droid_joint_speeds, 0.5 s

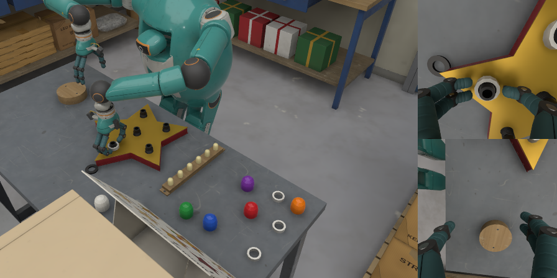R joints 88 60 -64 125 96 -92 71, 354 -135 144, 0 0 -100, 97 22 0, 115, tips 0 -67 145, 12 65 147, -12 66 147. L joints 89 52 -84 88 -88 77 -113, 507 176 37, -1 1 -100, -98 -22 1, 45, tips 0 32 129, 12 -31 130, -12 -31 130. Torso joints 479. Base. Camera 1034 1074 948, -57 -49 -66, -66 75 1

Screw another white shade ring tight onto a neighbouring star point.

[0.00, 0.00, 0.00, 0.00, 0.00, 0.00, 0.00, 0.08, 0.000, 0.000, 0.000, 0.000, 0.000, 0.000, 0.000, 0.000, 0.000, 0.05, 0.00, -0.06, 0.01, 0.02, -0.03, 2.10, 0.64, 0.000, 0.000, 0.000, 0.000, 0.000, 0.000, 0.000, 0.000, 0.000, -0.001, 0.000, 0.000, 0.000]
